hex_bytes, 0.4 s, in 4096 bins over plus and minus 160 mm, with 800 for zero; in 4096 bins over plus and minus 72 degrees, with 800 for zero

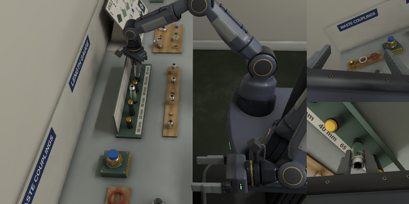R -128 959 1082, 0 100 0, -74 0 68, 24. L 84 726 395, -97 21 15, 22 43 88, 110. Base. Camera 1047, -4 74 67, 100 5 0

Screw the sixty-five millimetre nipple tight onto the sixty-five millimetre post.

7FF8018057FF800719A98800800800800800800000800800800
